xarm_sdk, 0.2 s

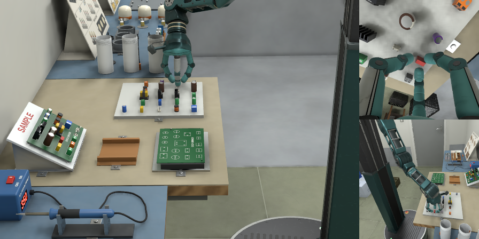R 429 -136 23, 0 0 -100, 15 -99 0, 22, tips 0 -20 152, 17 10 152, -17 10 152. Base. Camera 115 1656 749, 15 -89 -43, -99 -16 -2
arm.set_servo_cartesian([429.1, -136.3, 22.9, -179.8, 0.1, 8.3])
arm.set_gripper_position(129)
arm.move_thumb(0.0, -19.8, 152.1)
arm.move_index(16.7, 9.6, 152.2)
arm.move_middle(-16.8, 9.7, 152.2)
base.move(0.0, 0.0, 0.0)

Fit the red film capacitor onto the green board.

arm.set_servo_cartesian([429.0, -136.3, 18.4, -179.8, 0.0, 8.3])
arm.set_gripper_position(132)
arm.move_thumb(0.0, -19.7, 152.1)
arm.move_index(17.3, 9.3, 152.4)
